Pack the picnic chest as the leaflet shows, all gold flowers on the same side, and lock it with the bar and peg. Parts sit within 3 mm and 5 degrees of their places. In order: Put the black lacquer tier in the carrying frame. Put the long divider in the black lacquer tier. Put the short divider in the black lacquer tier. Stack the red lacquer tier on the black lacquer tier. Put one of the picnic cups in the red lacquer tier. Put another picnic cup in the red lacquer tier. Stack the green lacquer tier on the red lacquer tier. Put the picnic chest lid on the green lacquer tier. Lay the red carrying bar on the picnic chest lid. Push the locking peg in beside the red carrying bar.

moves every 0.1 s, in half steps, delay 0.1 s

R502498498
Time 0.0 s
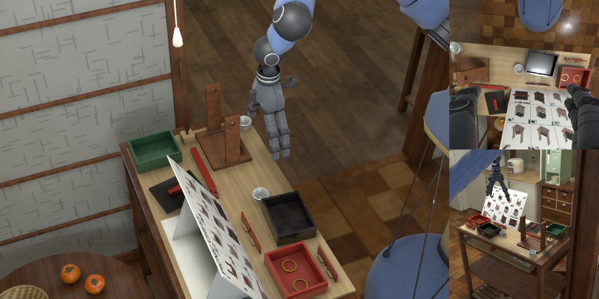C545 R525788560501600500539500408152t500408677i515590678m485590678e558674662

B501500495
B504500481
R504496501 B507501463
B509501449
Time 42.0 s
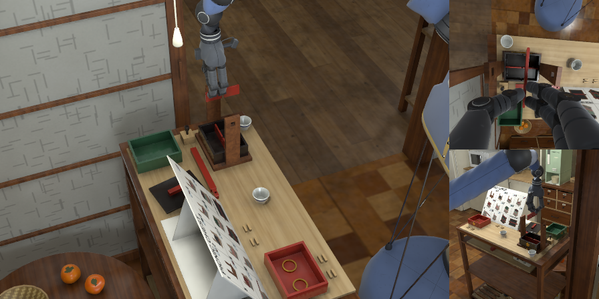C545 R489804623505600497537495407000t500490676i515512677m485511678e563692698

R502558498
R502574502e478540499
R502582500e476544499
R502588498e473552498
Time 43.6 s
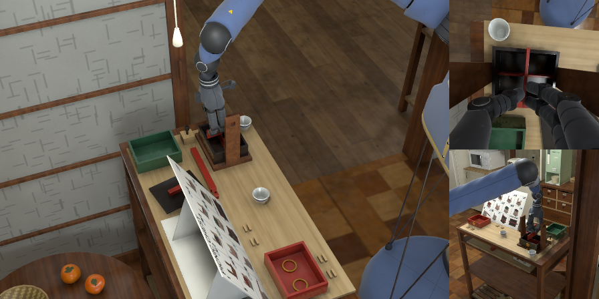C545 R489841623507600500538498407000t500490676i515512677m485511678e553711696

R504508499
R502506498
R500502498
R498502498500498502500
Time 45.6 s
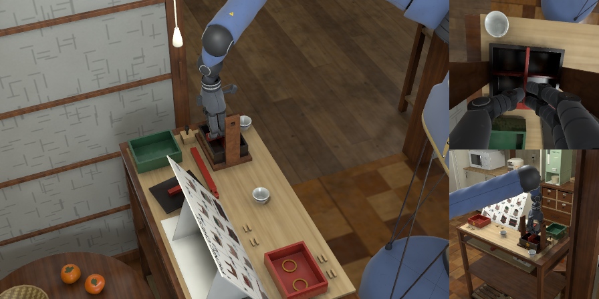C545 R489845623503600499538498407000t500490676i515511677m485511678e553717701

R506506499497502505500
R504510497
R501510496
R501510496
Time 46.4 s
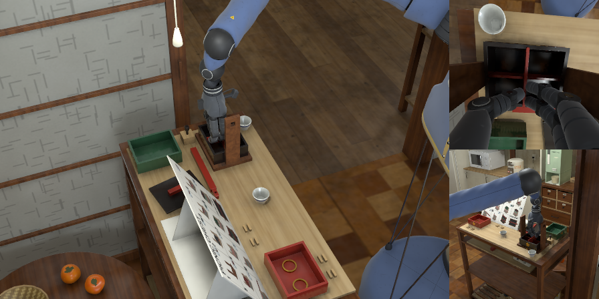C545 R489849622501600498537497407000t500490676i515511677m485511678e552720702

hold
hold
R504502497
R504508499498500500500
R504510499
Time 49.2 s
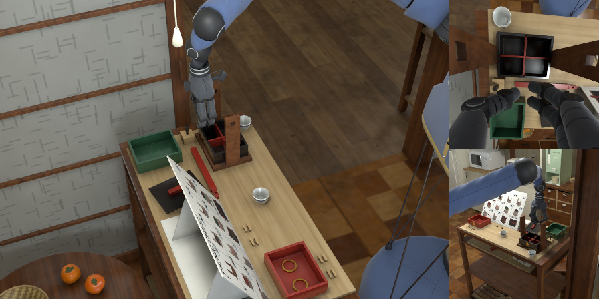C545 R479829619501600496537496407013t500482677i515517678m485517678e553710696

hold
R504464497t500492500i500509500m500508500
R504432497t500483500i500517500m500517500
R507414493500496500500t500477500i500523500m500523500
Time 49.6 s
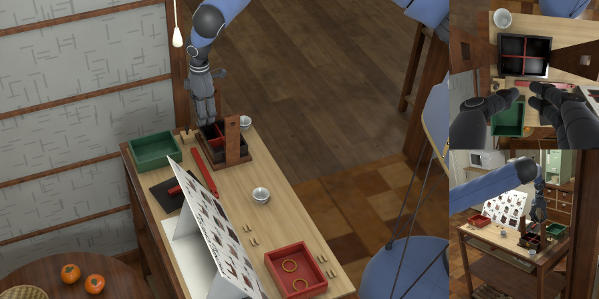C545 R479824619501600496537496407022t500477677i515521678m485521678e554708696

R510416484502492500500t500474500i500526500m500526500e512458482
R516432472502490500500t500474500i500527500m500527500e507462475
R522454457502486500500t500474500i500527500m500527500e502474471
R531478445500484500500t500476500i500527500m500527500e496486468
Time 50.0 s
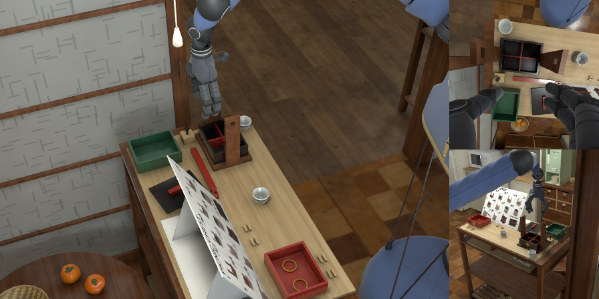C545 R482808614501600497543497410086t500445677i515553679m485553679e557699694

R537496432500482500500t500478500i500521500m500521500
R544512421502476500500i500516499m500516499
R547524413502472500500t500490499i500509499m500509499
R550528406500468500500t500494499e478508446
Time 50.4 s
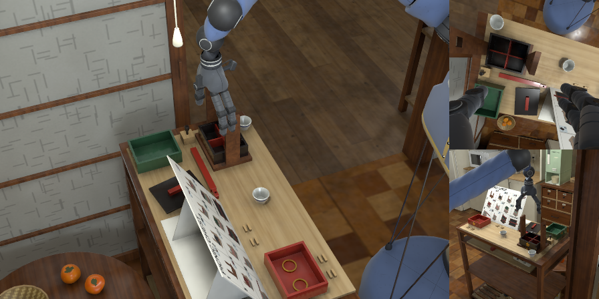C545 R491810596501600498560498420140t500418677i515581678m485581678e555697683

R550526410500468500500e482504446
R552526410500466500500t500499500e482506442
R550526410500464500500t500501500e482510440
R550528410500462500500e483510436
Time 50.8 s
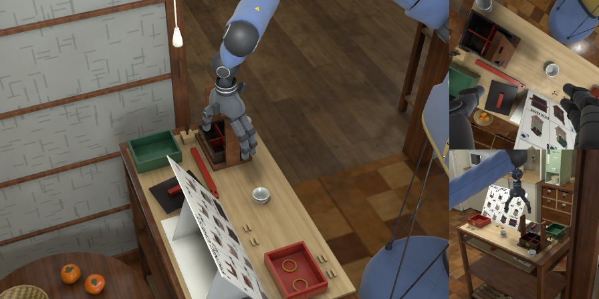C545 R501816579502600499576498435145t500415676i515582678m485582678e552696673

R548528411500462500500e485510433
R548528411500462500500e486510429
R550526410498462500500e488510429
R550526410498462500500e490512427
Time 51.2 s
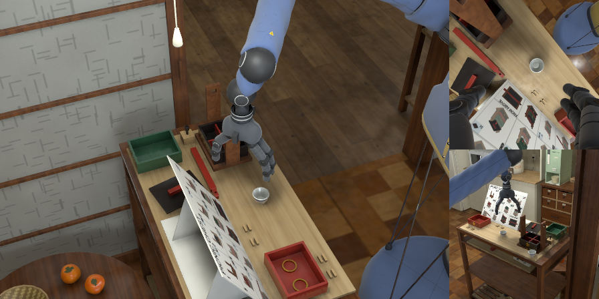C545 R511823559502600500592498461144t500416676i515582678m485582678e549697657

R550526410500462500500e493512422
R550528410500462502500e495512418
R550528410498464502500e497514418
R548528411498466500500e501516417
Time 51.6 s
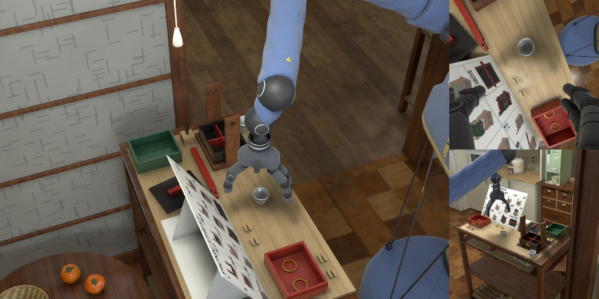C545 R522829540501600501599499489144t500416676i515582678m485582678e548698639

R548528411500466500500
R548526411500468502500
R550526410498470502500
R550528410498472500500
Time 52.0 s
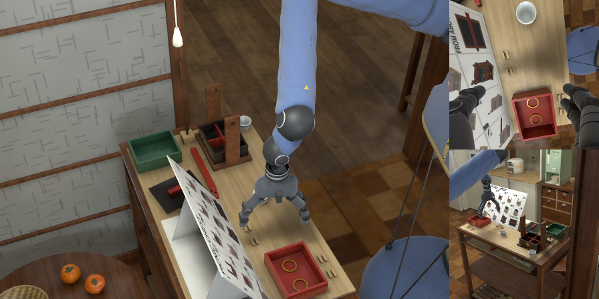C545 R532836520501600501599499515144t500416676i515582678m485582678e550701620

R550528412498474500500e514522413
R547530417498478500500e517520419
R540528426498482502500
R527528450498488502500
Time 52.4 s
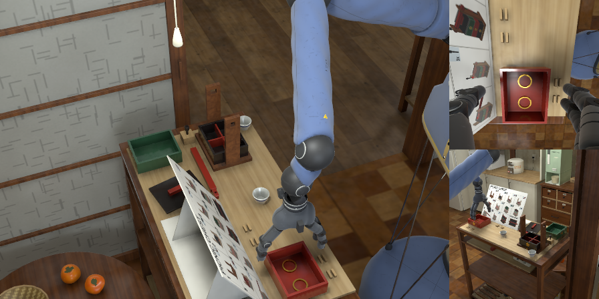C545 R543843499500600501594499534144t500416676i515582678m485582678e554706597

R517522473
R509512491
R504502499500500500500
hold
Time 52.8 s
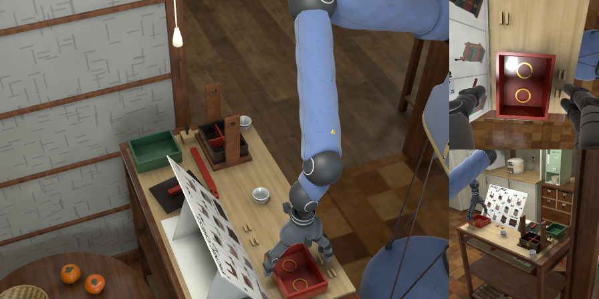C545 R545847496500600501593500537144t500416676i515582678m485582678e555709593

hold
hold
R500498500
R498498500
hold
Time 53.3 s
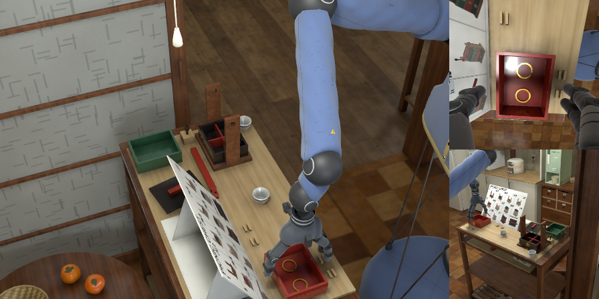C545 R545847496500600501593500537144t500416676i515582678m485582678e555709593

R500498500
hold
hold
hold
R504514501t500509500i500492500m500492500
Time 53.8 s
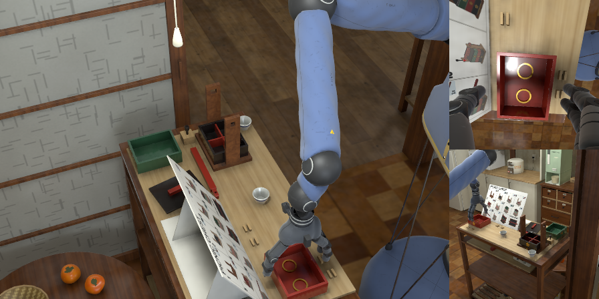C545 R545847496500600501593500537144t500416676i515582678m485582678e555709593

R504530501498500500500t500504501i500498500m500498500
R502532500t500510503i500493502m500493502
R502522500t500501500i500496500m500496500
R504512499i500497499m500497499
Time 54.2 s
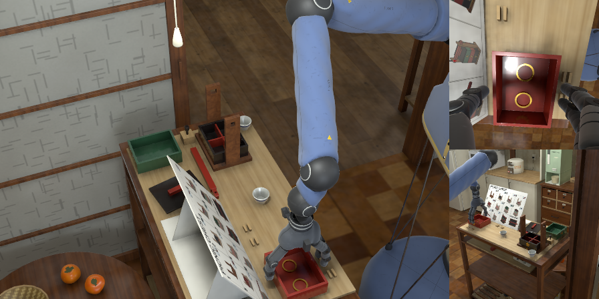C545 R545853496500600500593500537127t500425678i515575679m485575679e553714593

Rt500499498i500498499m500498499
Rt500502499i500498499m500498499
Ri500499500m500499500
Rt500509502i500492501m500492501
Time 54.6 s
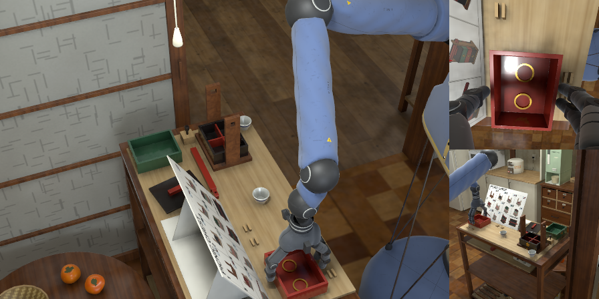C545 R545854496500600500593500537125t500425677i515572678m485572678e553714593

Rt500501500i500499500m500499500
Rt500504501i500496501m500496501
Rt500513501i500490501m500490501
Rt500524501i500482501m500482501
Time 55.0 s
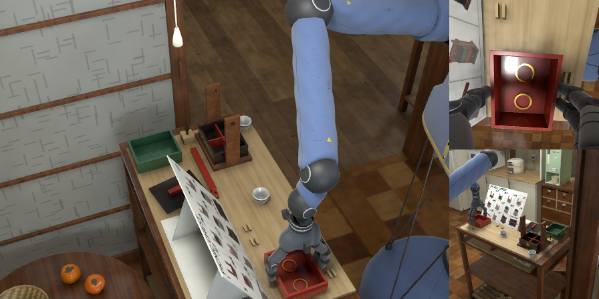C545 R545854496500600500593500537116t500430678i515568679m485568679e553714593

Rt500524501i500481501m500481501
Rt500525499i500479500m500479500
hold
R502490500t500524500i500480500m500480500
R500478500t500523500i500482500m500482500
R500454502t500521501i500484501m500484501
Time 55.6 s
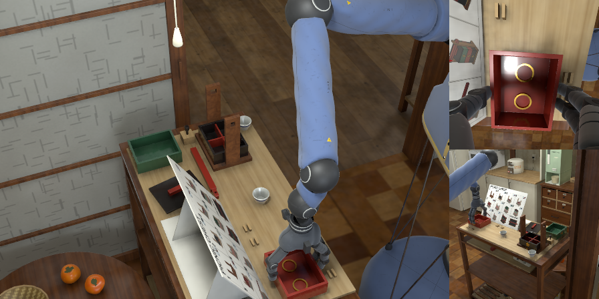C545 R545854496500600500593500537114t500430677i515567679m485567679e553714593

R501426506t500520501i500485501m500485501e512454514
R498412516t500518501i500486501m500486501e514442526
R492412531t500517501i500487501m500487501
R483422551
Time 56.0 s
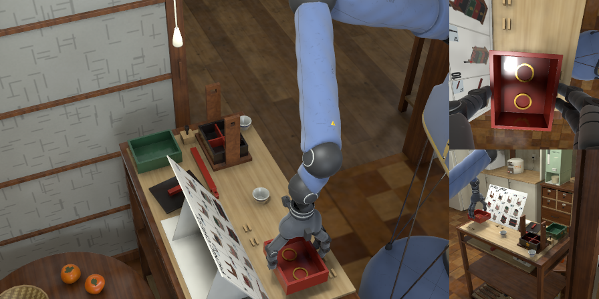C545 R545840498500600500593500536114t500430677i515567678m485567678e555704597

R473434568t500516501i500488501m500488501
R471448581
R468454589e495466583
R466460593e499468583
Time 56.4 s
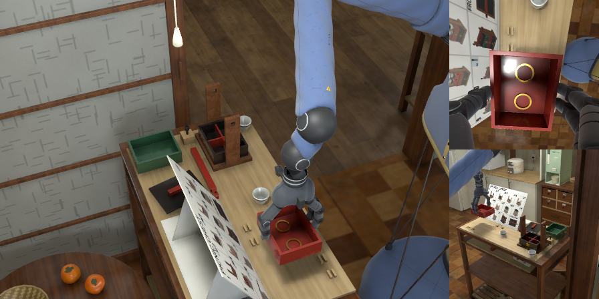C545 R539825512500600499593500537115t500430677i515567679m485567679e555694613

R466460593e501472583
R468460591e501476583
R466460591e505476580
R464462594e509476580
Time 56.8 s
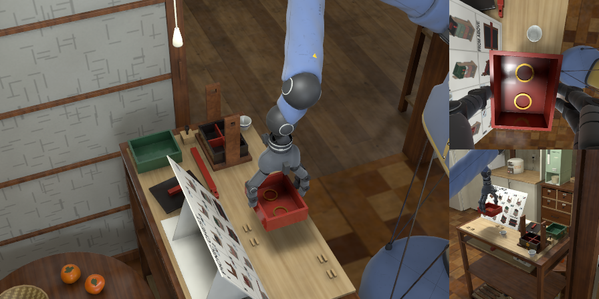C545 R531817533500600499593500537115t500430677i515567679m485567679e555686633

R466462593e513478577
R466458589e514478575
R468460591e516480572
R466460591e520482570
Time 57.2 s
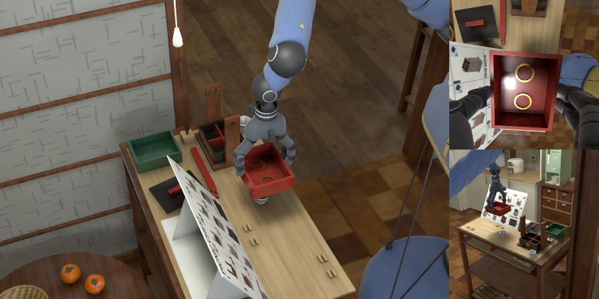C545 R522808556500600499593500537115t500430677i515567679m485567679e559679656

R466462591e521484568
R466460591e523484567
R468458591e523486563
R466458593e525486561
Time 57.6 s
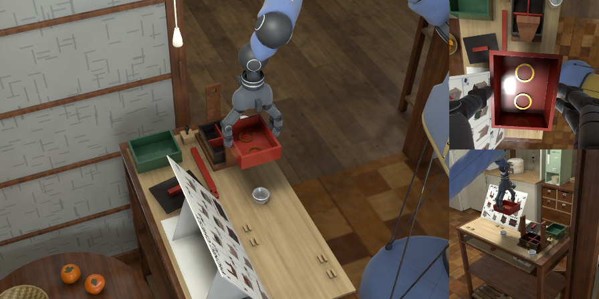C545 R515801574500600499593500537115t500430677i515567679m485567679e563676668

R466460591502498500500e526486555
R466460591e525488551
R466460591e525490549
R466460591e516506556
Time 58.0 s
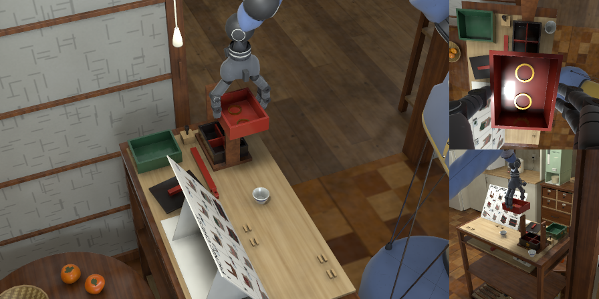C545 R506792598501600499593500538115t500430677i515567679m485567679e572672686

R466464591e508522559
R468476587e509518549
R472494577e507512535
R481516555e497518525
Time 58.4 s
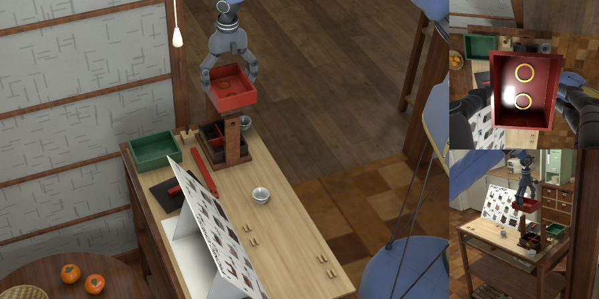C545 R498786619501600499593500538115t500430677i515567679m485567679e574675698

R488542532e486528516
R494556515e481532509
R498548502e482526504
R502528498
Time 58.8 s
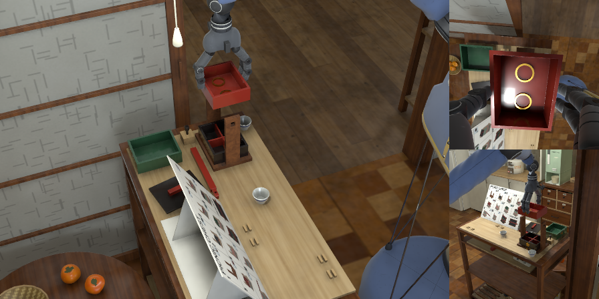C545 R496795625501600500593499537115t500430677i515567679m485567679e573679700

hold
R506498499
hold
hold
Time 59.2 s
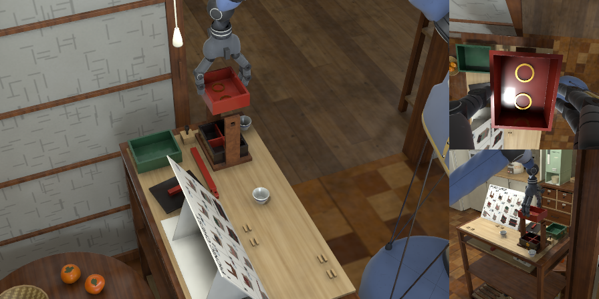C545 R496799625501600500593499537115t500430677i515567679m485567679e572681701

hold
hold
R505496495
hold
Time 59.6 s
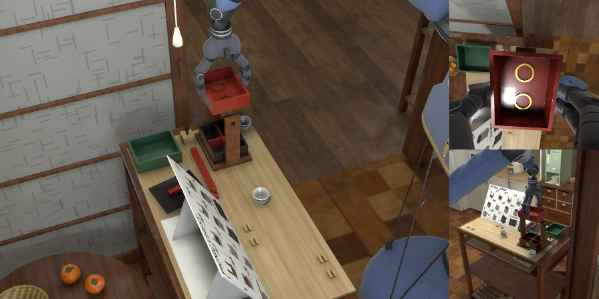C545 R496799625501600500593499537115t500430677i515567679m485567679e571681701

hold
hold
R500502498500502500500
R500514498
R499534496e481532509
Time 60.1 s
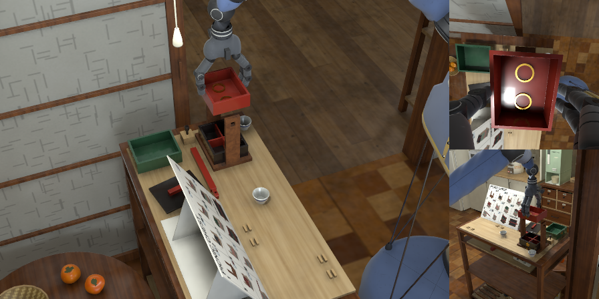C545 R496799625501600500593499537115t500430677i515567679m485567679e571681700

R502552498e470560520
R502568498
R502580498
R502584498
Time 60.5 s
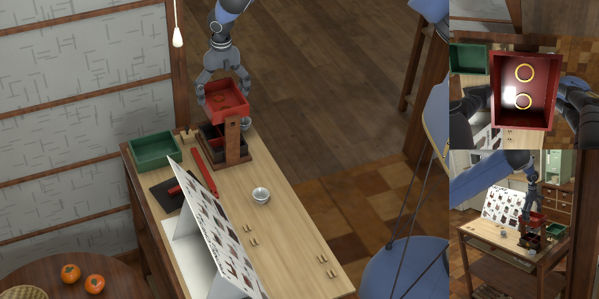C545 R495813625501600500593499537115t500430677i515567679m485567679e564694703

R502582498e469566512
R502570498e472572518
R502556500e480558513
R504538499e487536506
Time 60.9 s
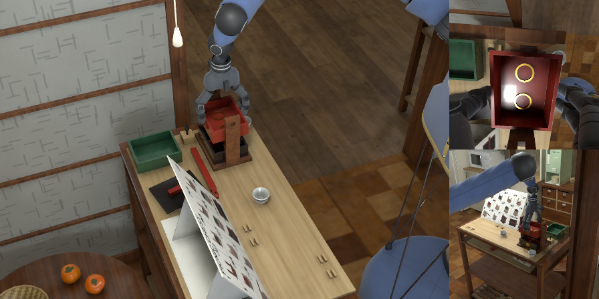C545 R495831625501600500593499537115t500430677i515567679m485567679e559706705

R504518497e492520503
R503504495e496510501
Re498506500
R502496498
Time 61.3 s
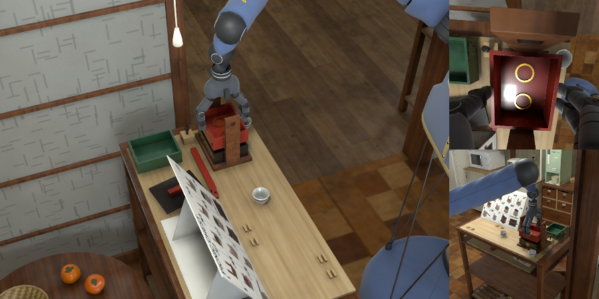C545 R495836625501600500593499537115t500430677i515567679m485567679e558708705

hold
hold
R502498500500500502500
R502502500
R504506499
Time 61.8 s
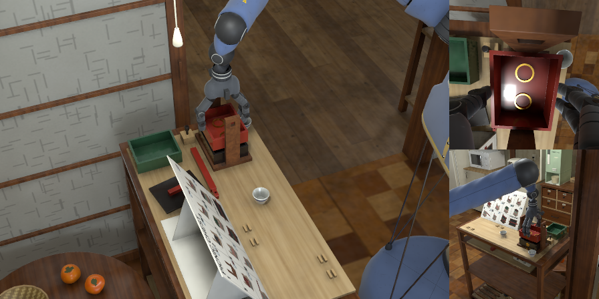C545 R495836625500600500593500537115t500430677i515567679m485567679e558708705

R504510497
R502510498
R502508498
R502506500
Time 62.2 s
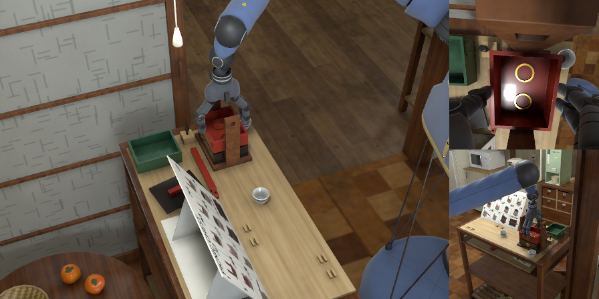C545 R495839625500600500593500537115t500430677i515567679m485567679e557710705

R502504500
hold
R504498497
hold
hold
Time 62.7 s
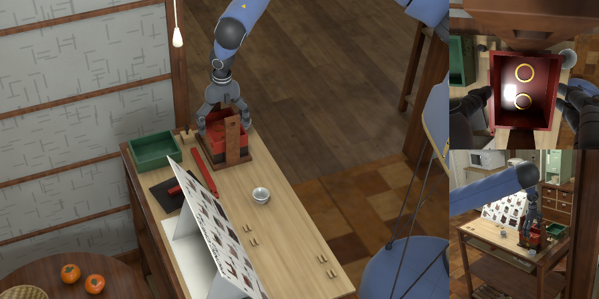C545 R495840625500600500593500537115t500430677i515568678m485568678e557711705

Rt500513501i500491500m500491500
R502496500t500504500i500497500m500497500
Rt500499500i500501500m500501500
R502492498t500498500i500502500m500502500
R502486498t500497500i500503500m500503500
R502478498t500496500i500504500m500504500
R502472498t500496500i500505500m500504500
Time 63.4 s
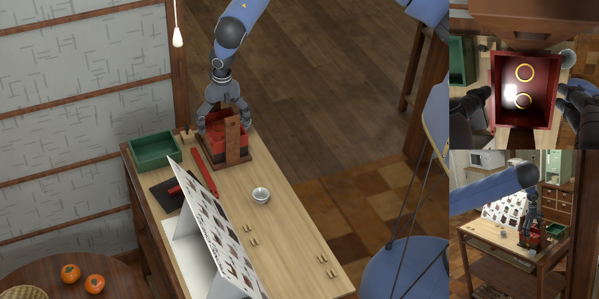C545 R495839625500600500593500537121t500427677i515571678m485571678e558710706

R504470497i500503500
R504480497
Rm500501500
hold
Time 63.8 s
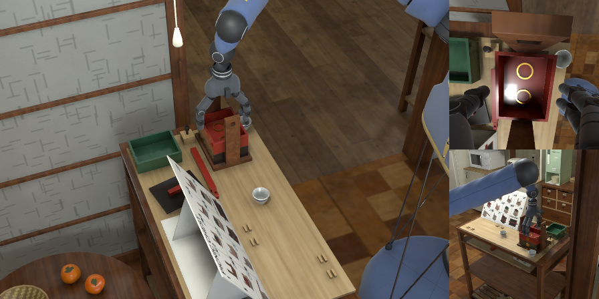C545 R495834625500600500593500537128t500424677i515574678m485574678e558708706

hold
R503478495t500506500i500497500m500496500e504488497
R508460487t500513500i500489500m500489500
R519462463i500489500m500489500
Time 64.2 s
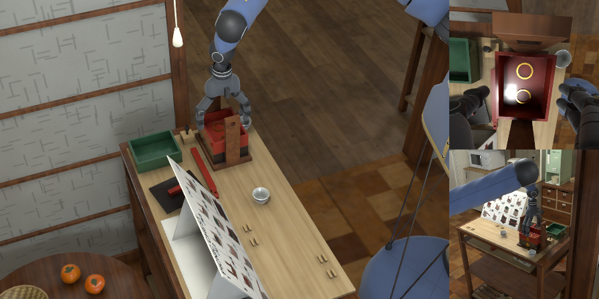C545 R496832625500600500593500537123t500427677i515572678m485572678e559705705

R532478441t500508500i500489500m500489500
R538498422502500498500t500504500i500489500m500488500
R541510414t500504500i500489500m500488500e472506445
R544516409500500498500t500506500i500488500m500488500e471506439
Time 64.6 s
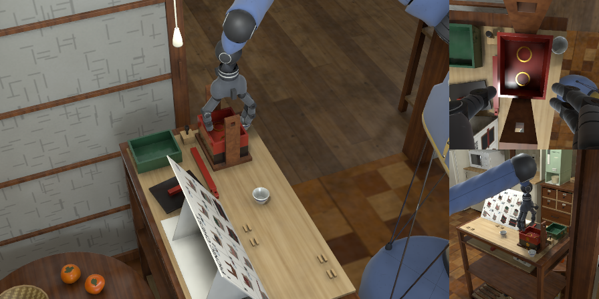C545 R502829611500600500593499537097t500438677i515557678m485556678e555704696

R546514411500500498500t500508500i500495500m500495500e474508441
R546516411500500498500t500509500i500495500m500495500e473514437
R544518411499500496500t500508500i500497500e473518435
R544518411t500500499i500496500m500496500
